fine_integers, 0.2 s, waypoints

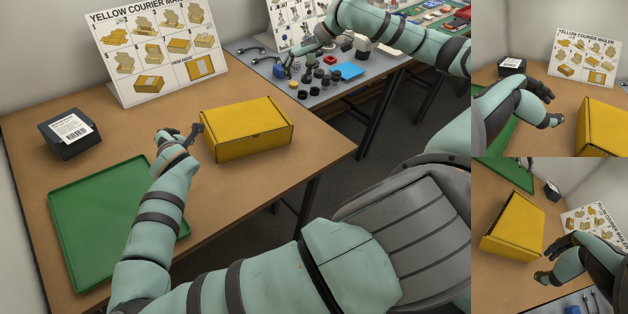R 552 -179 165, 1 1 -100, 67 74 1, 32, tips 13 17 104, 18 61 106, 3 61 105. L 557 203 135, 35 -75 -56, -91 -42 -1, 30, tips 13 -18 104, 17 -60 105, 4 -61 106. Base. Camera 36 446 647, 55 -43 -72, -61 -79 0
55241,-17855,16490,11311,29264,121,3201,1285,1671,10431,1780,6130,10552,312,6133,10541,55674,20280,13505,20215,-13001,10852,2987,1285,-1812,10429,1746,-6050,10514,351,-6069,10561,0,0,0

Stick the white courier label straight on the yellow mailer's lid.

55604,-17557,16285,11334,29305,18,3197,1306,1630,10412,1779,6148,10555,309,6126,10545,56078,20530,13152,20194,-12925,10799,2994,1324,-1822,10406,1729,-6061,10587,354,-6092,10575,2989,2127,-188
